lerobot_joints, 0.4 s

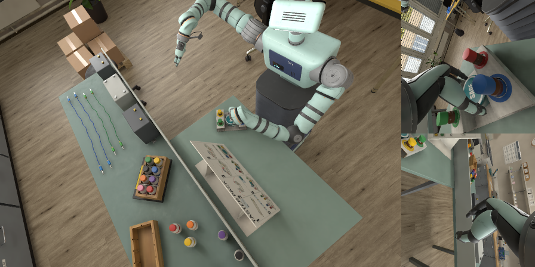R joints 142 117 -109 120 -114 79 153, 459 -421 260, 20 -37 -91, 88 48 0, 25, tips 12 13 104, 13 65 105, 5 37 62. L joints 61 14 -34 95 107 -111 -22, 445 -71 29, 20 -11 -97, 53 85 1, 50, tips 13 4 104, 13 -80 105, 5 -38 53. Torso joints 191. Base. Camera 844 406 1092, -18 -45 -88, -72 67 -19
{"right_j1.pos": 141.6, "right_j2.pos": 117.3, "right_j3.pos": -108.6, "right_j4.pos": 119.8, "right_j5.pos": -114.2, "right_j6.pos": 78.9, "right_j7.pos": 152.6, "right_grip.pos": 31, "right_thumb_x.pos": 12.4, "right_thumb_y.pos": 13.4, "right_thumb_z.pos": 104.3, "right_index_x.pos": 12.5, "right_index_y.pos": 65.2, "right_index_z.pos": 105.1, "right_middle_x.pos": 5.3, "right_middle_y.pos": 36.9, "right_middle_z.pos": 62.1, "left_j1.pos": 60.9, "left_j2.pos": 13.7, "left_j3.pos": -33.9, "left_j4.pos": 94.7, "left_j5.pos": 106.5, "left_j6.pos": -110.5, "left_j7.pos": -21.9, "left_grip.pos": 62, "left_thumb_x.pos": 12.9, "left_thumb_y.pos": 3.6, "left_thumb_z.pos": 104.4, "left_index_x.pos": 12.6, "left_index_y.pos": -80.4, "left_index_z.pos": 105.4, "left_middle_x.pos": 5.4, "left_middle_y.pos": -37.5, "left_middle_z.pos": 53.2, "t1.pos": 190.7, "forward.pos": 0.0, "left.pos": 0.0, "turn_left.pos": 0.0}

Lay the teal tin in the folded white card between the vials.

{"right_j1.pos": 141.7, "right_j2.pos": 117.3, "right_j3.pos": -108.5, "right_j4.pos": 119.9, "right_j5.pos": -114.2, "right_j6.pos": 79.0, "right_j7.pos": 152.6, "right_grip.pos": 31, "right_thumb_x.pos": 12.5, "right_thumb_y.pos": 13.4, "right_thumb_z.pos": 104.3, "right_index_x.pos": 12.6, "right_index_y.pos": 64.9, "right_index_z.pos": 105.1, "right_middle_x.pos": 5.3, "right_middle_y.pos": 36.9, "right_middle_z.pos": 61.4, "left_j1.pos": 71.5, "left_j2.pos": 18.2, "left_j3.pos": -32.9, "left_j4.pos": 97.5, "left_j5.pos": 117.9, "left_j6.pos": -113.4, "left_j7.pos": -11.4, "left_grip.pos": 73, "left_thumb_x.pos": 12.9, "left_thumb_y.pos": 9.8, "left_thumb_z.pos": 103.5, "left_index_x.pos": 12.6, "left_index_y.pos": -87.8, "left_index_z.pos": 104.5, "left_middle_x.pos": 5.4, "left_middle_y.pos": -36.4, "left_middle_z.pos": 61.6, "t1.pos": 190.4, "forward.pos": 0.0, "left.pos": -0.1, "turn_left.pos": 0.0}
